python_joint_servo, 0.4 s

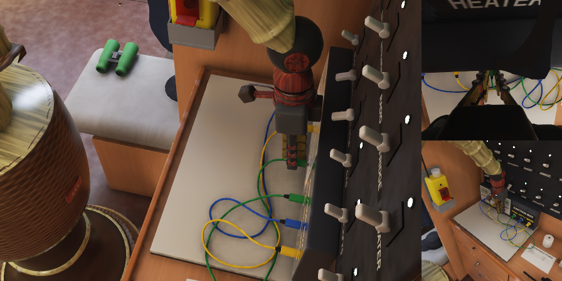R joints -13 21 31 86 -3 34 12, 651 134 954, 15 0 -99, 6 -100 1, 14. Torso joints 260. Camera 638 -366 1648, -18 57 -80, 95 30 0
arm.servo_j([-0.226, 0.358, 0.541, 1.498, -0.057, 0.597, 0.209])
arm.gripper.move(0.014)
torso.move(0.260)

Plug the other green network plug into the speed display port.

arm.servo_j([-0.222, 0.383, 0.530, 1.465, -0.054, 0.608, 0.202])
arm.gripper.move(0.000)
